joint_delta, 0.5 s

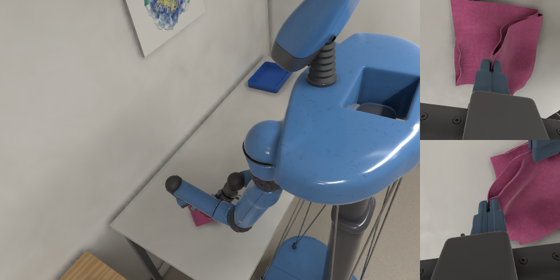R joints -49 2 96 1 -64 8, 404 161 867, 36 43 -83, 67 -74 -9, 3. L joints 0 15 85 16 -107 -35, 504 153 869, -12 -27 -96, -61 -74 28, 3. Torso joints 738. Base. Camera -194 735 2086, 50 -54 -68, -82 -55 -16

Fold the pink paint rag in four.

R543464604526425458498 L452501559510460565502 B500500500
